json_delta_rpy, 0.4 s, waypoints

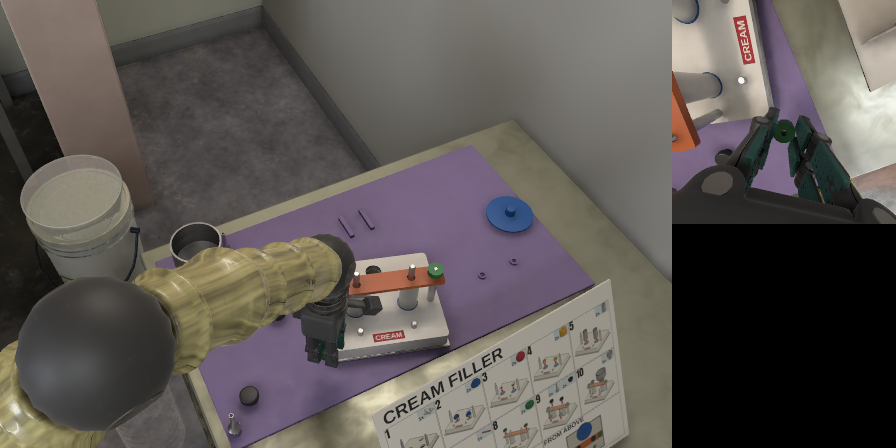R 709 -306 98, 0 0 -100, -87 -49 0, 24. Base. Camera 306 -736 1132, 45 45 -77, 71 -70 0

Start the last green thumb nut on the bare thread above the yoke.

{"arm": {"position": {"x": 43.8, "y": 36.5, "z": 67.1}, "rotation": {"roll": -0.1, "pitch": 0.1, "yaw": 2.8}, "grip": 0.00}}
